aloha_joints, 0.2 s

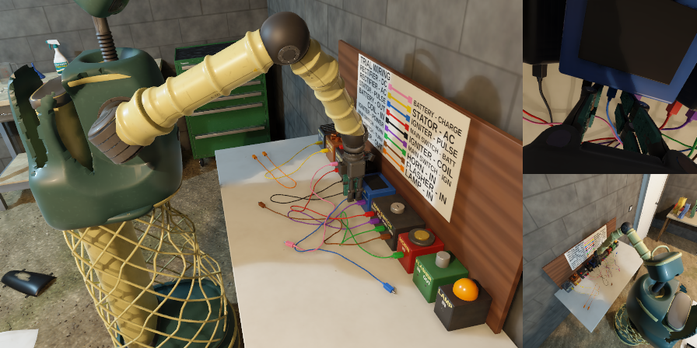R joints 121 15 24 97 -50 -37 41, 772 -151 62, 1 1 -100, 2 -100 -1, 30. Torso joints 703. Base. Camera 355 -1246 850, 8 86 -51, 99 -14 -9
[2.104, 0.265, 0.410, 1.695, -0.867, -0.649, 0.721, 0.27, 0.703, 0.000, 0.000, 0.000]

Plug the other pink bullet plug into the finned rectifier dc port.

[2.107, 0.265, 0.410, 1.697, -0.866, -0.650, 0.721, 0.28, 0.703, 0.000, 0.000, 0.000]
